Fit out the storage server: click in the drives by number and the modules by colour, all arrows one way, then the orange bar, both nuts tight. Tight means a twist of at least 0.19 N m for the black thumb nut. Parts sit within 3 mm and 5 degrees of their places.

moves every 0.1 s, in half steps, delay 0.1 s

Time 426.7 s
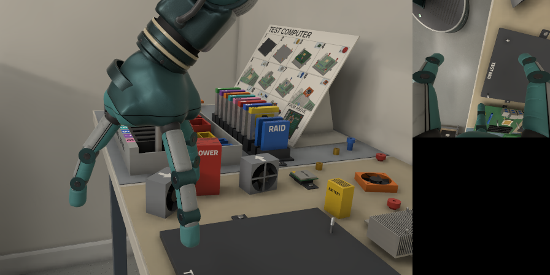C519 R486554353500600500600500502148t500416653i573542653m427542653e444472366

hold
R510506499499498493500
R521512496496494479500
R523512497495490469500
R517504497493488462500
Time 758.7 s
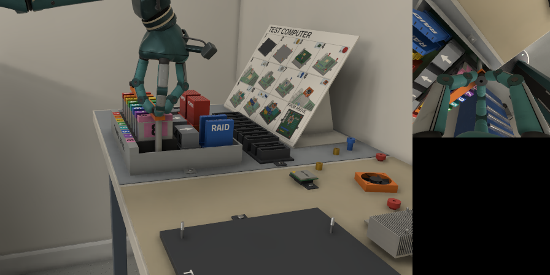C519 R477551443492600494422490438018t500483651i515508651m484509651e409494406

Rt500522487i472485479m530482477
R498496500502498498500t500509496i488494494m513492493
R498496500500496498500t500499500i500500501m500500501
R500496500500490500500t500499500i501500500m499500500
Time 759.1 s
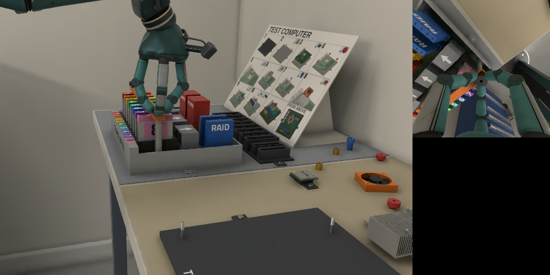C519 R477551443493600495422491438018t500483651i515509651m484509652e408494406

R500498500500480500500t500499499i501501499m499501499
R498500500500448500500t500499499i501501499m499501499
R498500500500410500500t500498499i502501499m498501499
R498498500500390502500
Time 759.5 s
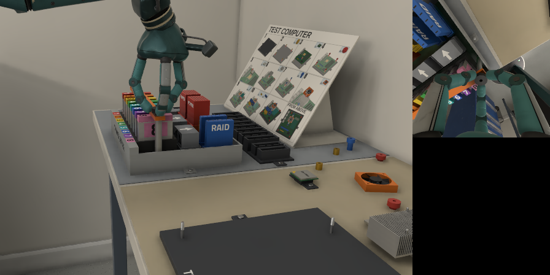C519 R477551443494600493436491423024t500480651i517510651m482510652e409494405

R500498500500384500500
R500498500502384500500
R500500500502386500500t500501500
R500500500500386500500
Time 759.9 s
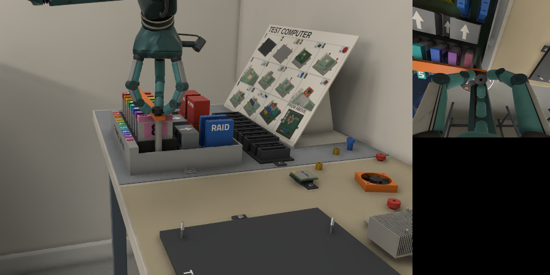C519 R477551443501600491515491402027t500478650i519511651m480511651e417489406

R500500500500386500500t500500501i500500501m499500501
R500500500500386500500t500499501i501501501
R500498500500386500500
R500498500500386500500
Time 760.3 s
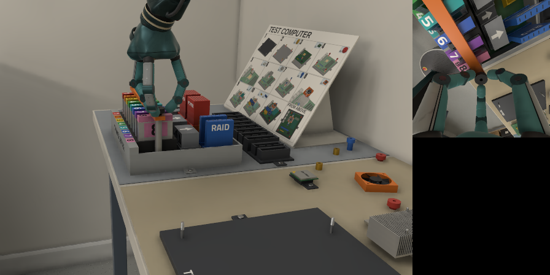C519 R477551443508600495584491447028t500478651i519511651m480512652e427479411

R500498500500386500500t500499500i501501500m499500500
R500500500500386500500t500498501i502501501
R500500500498386500500t500498501
R500498500498386500500t500498501
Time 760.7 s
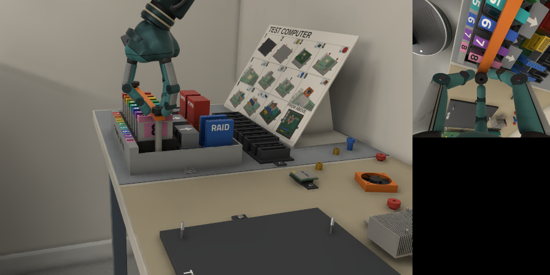C519 R477551443509600503595491529030t500477651i520512652m479512652e433470418

R500498500500386500500
R500500500500386500500
R500500500498386500500
R500500500498386500500
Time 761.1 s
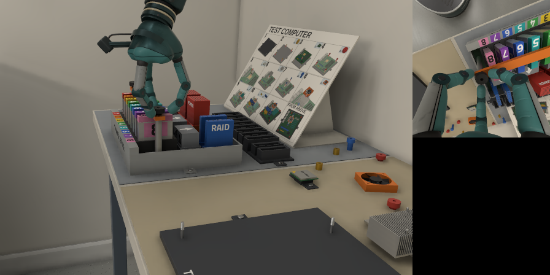C519 R477550443504600509540490591032t500475652i521512652m479512652e427474421

R500500500500386500500
R500500500500386500500
R500500500500390498500
R498500498500428498500
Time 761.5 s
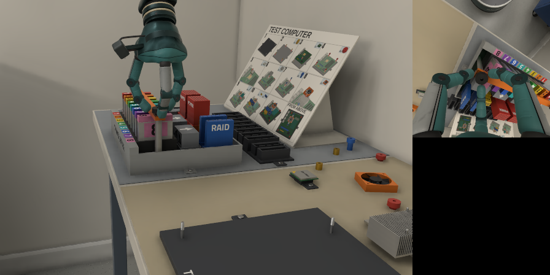C519 R477550443496600508458491590032t500475652i521512652m479512652e417485418

hold
R500502500500496500500
hold
hold
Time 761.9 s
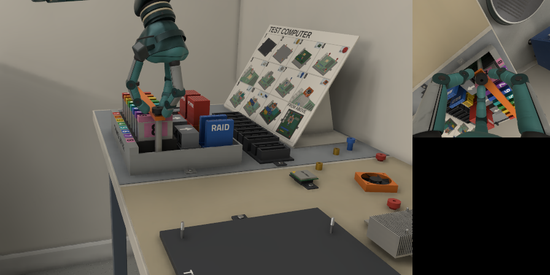C519 R477550442494600507431491572032t500475652i521512652m479512652e413488415

R500500500500502500500t500502500i498499500m501499500
Rt500505500i496498500m504498500
R498498500500502500500
R500498500500504500500t500505500i496498500m504498500
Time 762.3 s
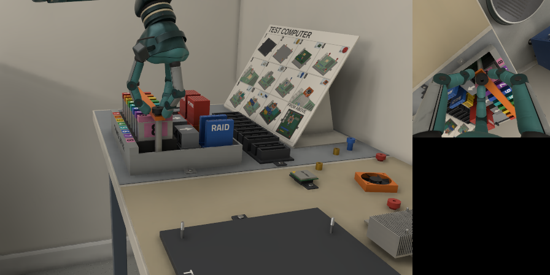C519 R477551442494600507432491572029t500478652i520511652m480512652e413488415

R500500500500510500500t500505500i496498500m504498500
R500500500500520500500t500501500i499499500m501499500
R498500500500556500500t500513493i482489489m518490489
R498502502500592500500t500526484i467481475m533481475
